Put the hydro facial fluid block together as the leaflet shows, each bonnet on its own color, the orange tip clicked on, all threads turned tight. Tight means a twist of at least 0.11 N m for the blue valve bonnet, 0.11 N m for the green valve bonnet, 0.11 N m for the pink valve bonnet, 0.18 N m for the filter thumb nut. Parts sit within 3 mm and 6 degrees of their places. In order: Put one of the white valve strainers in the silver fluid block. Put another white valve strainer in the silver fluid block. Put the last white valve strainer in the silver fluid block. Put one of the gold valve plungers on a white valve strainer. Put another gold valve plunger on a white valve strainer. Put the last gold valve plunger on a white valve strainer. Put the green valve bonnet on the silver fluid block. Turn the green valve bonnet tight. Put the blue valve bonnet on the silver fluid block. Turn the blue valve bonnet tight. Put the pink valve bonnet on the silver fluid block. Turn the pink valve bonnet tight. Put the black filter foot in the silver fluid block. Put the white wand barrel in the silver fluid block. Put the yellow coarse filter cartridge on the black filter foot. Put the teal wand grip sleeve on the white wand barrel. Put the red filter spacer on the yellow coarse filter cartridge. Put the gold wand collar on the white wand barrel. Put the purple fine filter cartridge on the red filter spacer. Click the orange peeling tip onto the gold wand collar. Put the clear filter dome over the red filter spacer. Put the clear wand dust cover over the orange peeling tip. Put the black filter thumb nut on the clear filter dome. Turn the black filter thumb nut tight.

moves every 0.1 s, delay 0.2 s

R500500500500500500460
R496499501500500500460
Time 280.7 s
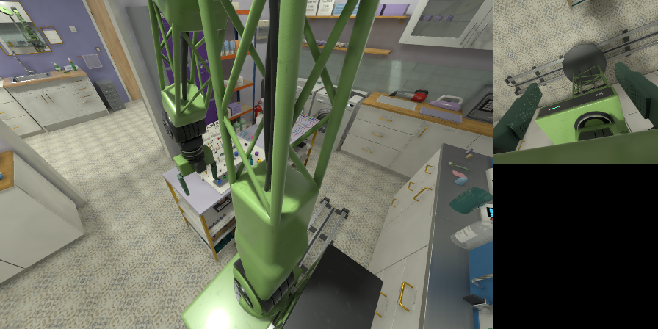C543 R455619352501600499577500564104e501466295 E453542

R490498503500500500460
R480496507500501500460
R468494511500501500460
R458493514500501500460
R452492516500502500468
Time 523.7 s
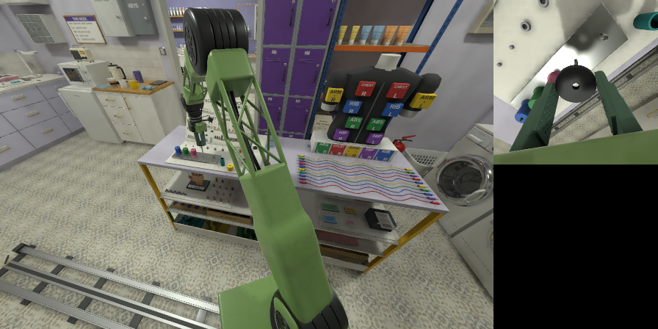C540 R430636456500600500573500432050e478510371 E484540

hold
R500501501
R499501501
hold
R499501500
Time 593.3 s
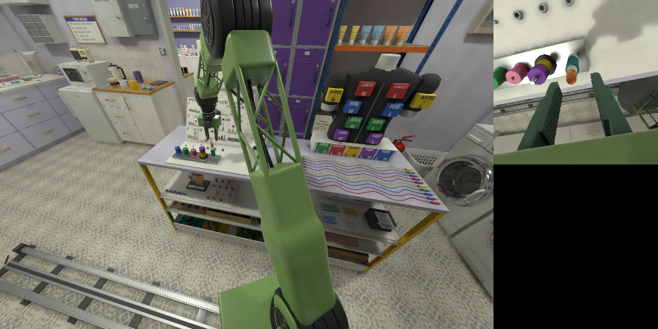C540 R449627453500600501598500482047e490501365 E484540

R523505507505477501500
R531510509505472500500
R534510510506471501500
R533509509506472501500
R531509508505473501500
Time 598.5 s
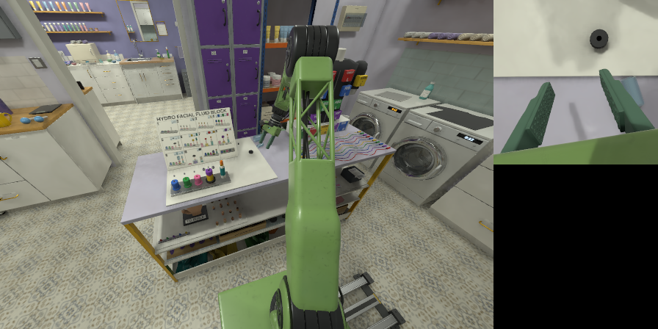C540 R522647469463590477448500585062e542517395 E484540

B496532477
B497525482
B498518486
B498512491
hold
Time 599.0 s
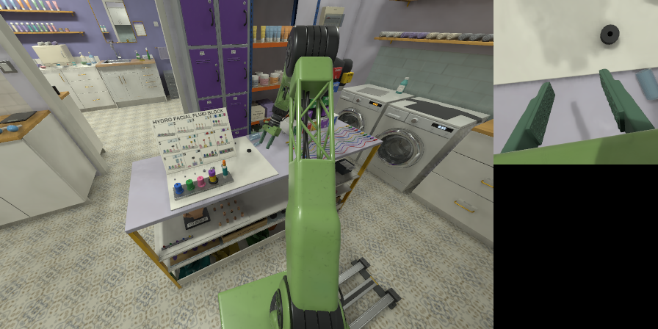C540 R522647469463590477448500585062e542517394 E484540

hold
hold
hold
hold
hold
R499499506
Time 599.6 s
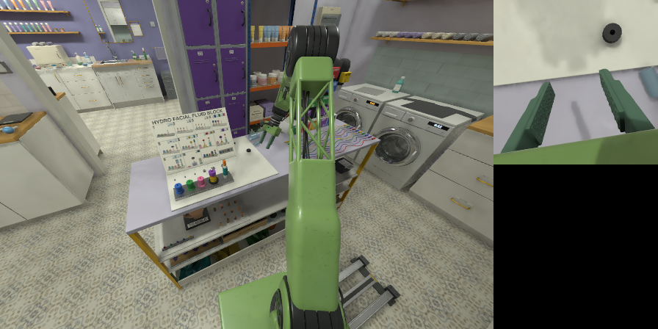C540 R523647469463590477448500585062e541517394 E484540

R497498513
R493497524
R490495535
R489495544
R488495548
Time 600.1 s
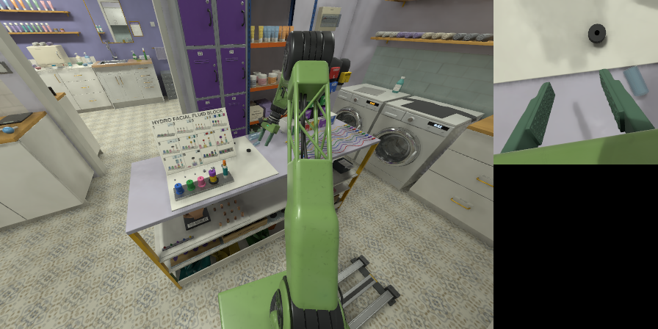C540 R520646477463590477448500585062e540519397 E484540

R488494550
R488494550500501500500
R488494548
R488496544501501501500
R491503535
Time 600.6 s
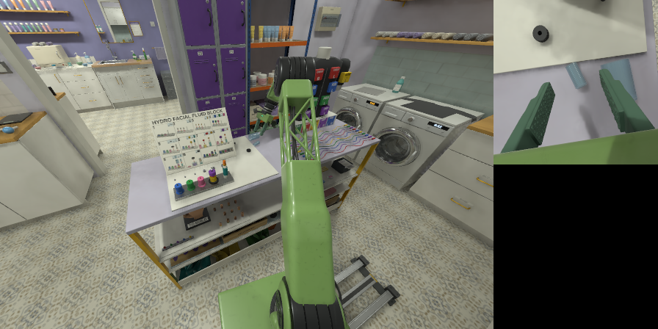C540 R514643503463590477448501586062e537536411 E484540

R494509524
R497513513
R499513505
R500508501
hold
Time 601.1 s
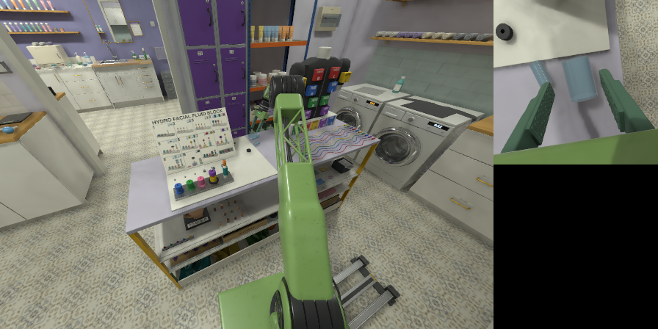C540 R510646517462590478449500586062e535552421 E484540

hold
hold
R500506501
R499514501500499500500
R499521501
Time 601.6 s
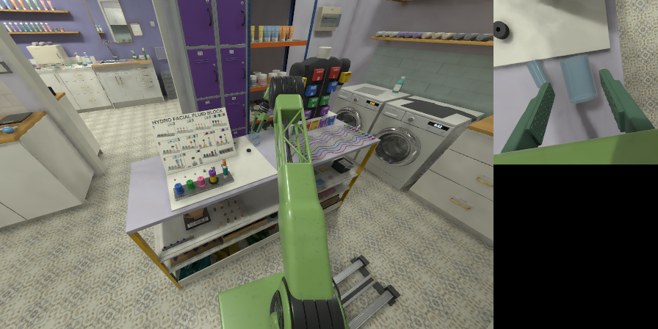C540 R510648518462590478449500586062e535553422 E484540

R499524501
R500522500
R500517500
R500508500
R500503500500500500484
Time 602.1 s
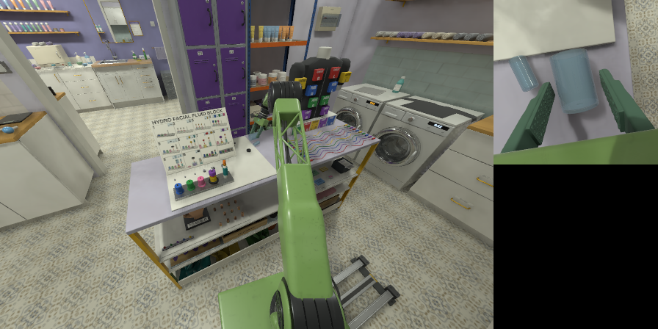C540 R510659518462590477448500585062e534558425 E484540

hold
hold
hold
R500498500
R500490500
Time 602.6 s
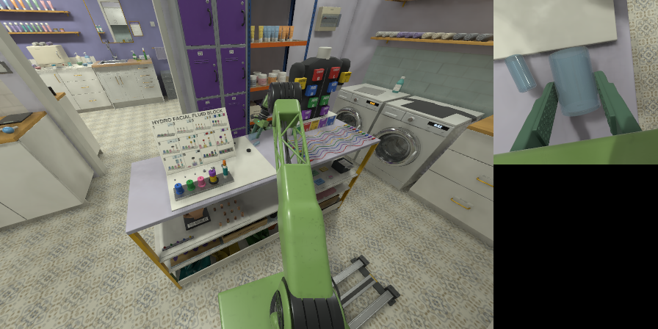C540 R510660518462590477448500585049e534559425 E484540

R500481498
R499475492
R497474486500502499500
R498482486500512494500
R499493489500523490500
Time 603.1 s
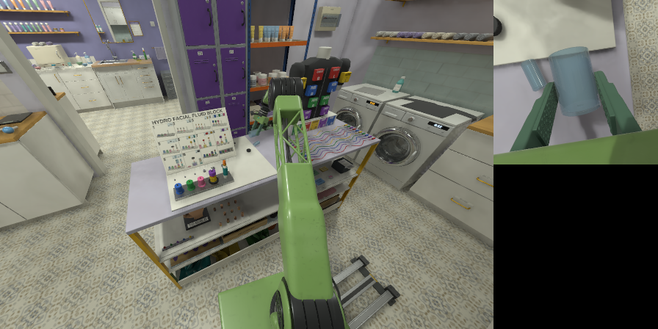C540 R510652516462590478448500586049e534554423 E484540

R499499488500527488500
R499500485500528487500
R499500481500528487500
R500500478500528487500
R499500477500528487500
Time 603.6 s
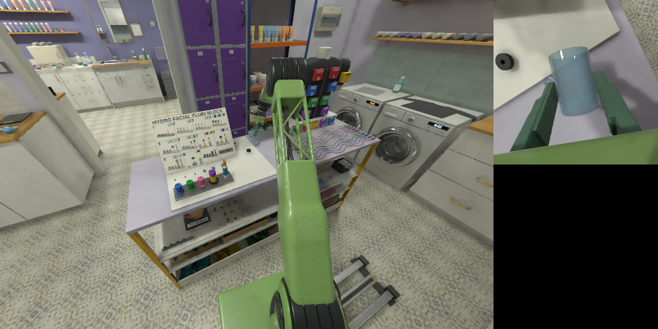C540 R509649508474596492492506600049e530536411 E484540

R499500478500527487500
R500500478500526488500
R499500480500526490500
R499500484499526494500
R498500486499528498500
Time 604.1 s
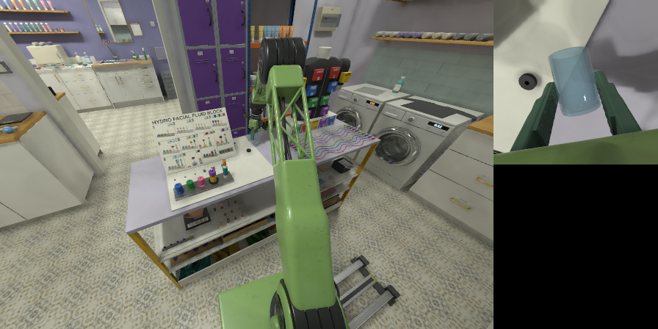C540 R509649495496600501544501590049e522523399 E484540

R498500485499533500500
R497499484500538500500
R497500483500539500500
R497499482500539500500
R497500484499539500500
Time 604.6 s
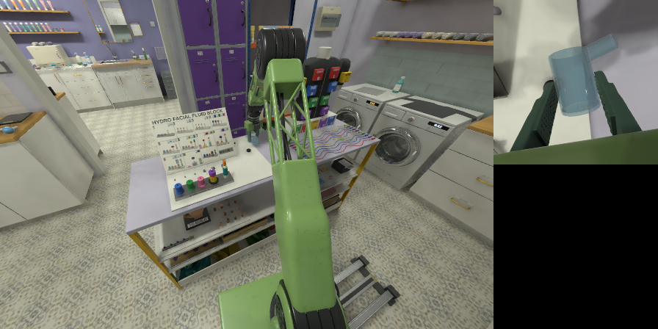C540 R507649487500600500588500547049e519518394 E484540

R496501484499539501500
R496500484500539501500
R497499483500538500500
R497500483500538500500
R497500484500538500500
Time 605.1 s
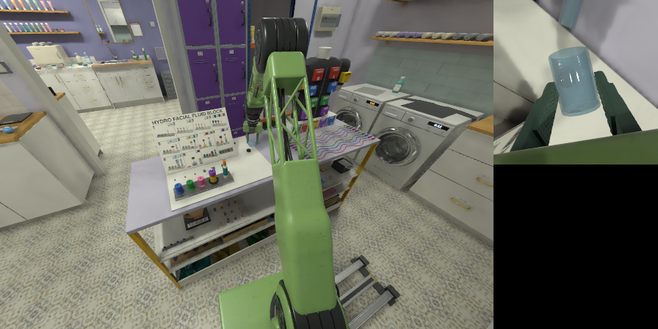C540 R506649478500600500596500474049e518513389 E484540

R497499484500539500500
R496499484499537501500
R496500484499532505500
R495501486500526509500
R494500486500520514500
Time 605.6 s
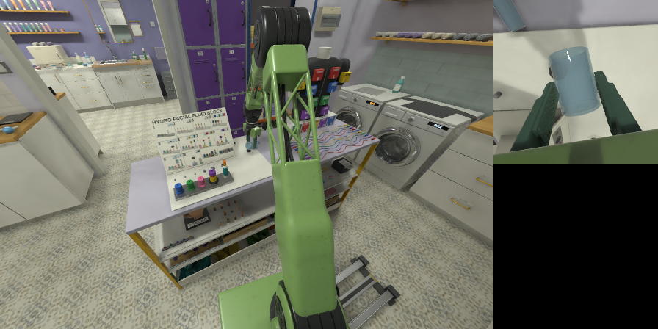C540 R503649468499600500555501417049e517508384 E484540

R492498486500516517500
R491498487501514518500
R491498488501514518500
R493498489501513518500
R494498489501513517500
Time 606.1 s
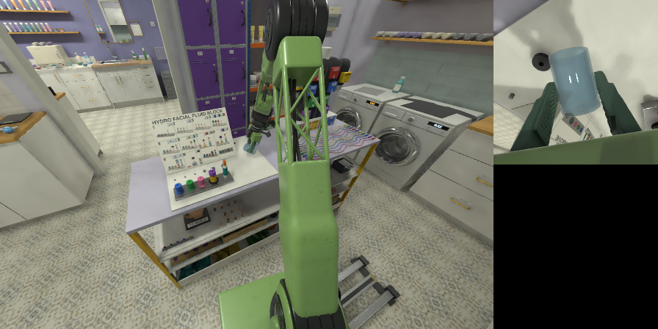C540 R499649461472596505521512403049e524504379 E484540

R493497489501513517500
R493497489501513517500
R494497490501513517500
R494497490501513517500
R494496490501514517500
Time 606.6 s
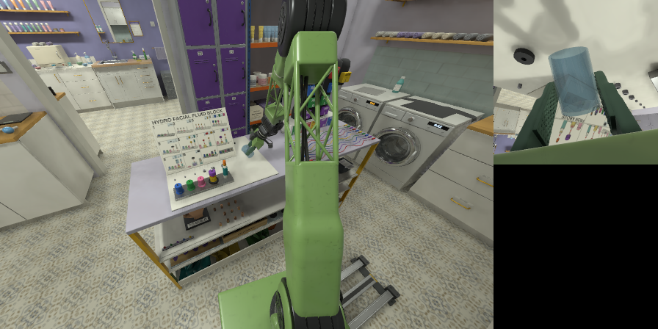C540 R495648455445582518490515402049e531501376 E484540

R494496490501514517500
R495495493501515519500
R496495496501517522500
R497497496501516521500
R497501492501512515500
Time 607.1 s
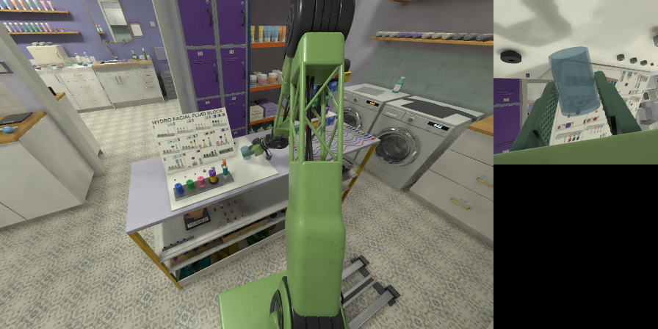C540 R492645450429559538459508409049e536502377 E484540

R498507490501508509500
R498514492
R499516496
R499509498
hold
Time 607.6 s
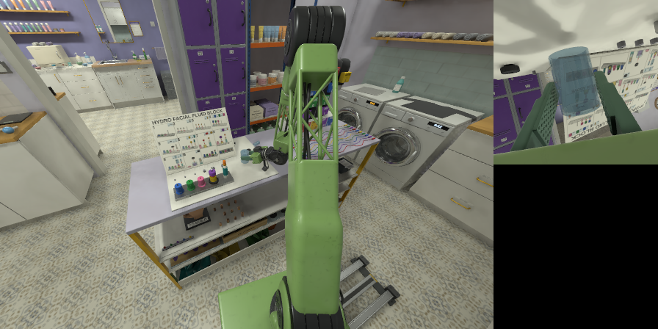C540 R491649446426544551444500417049e538508384 E484540

hold
hold
R500503500
R500506500
R500507500
R500505500
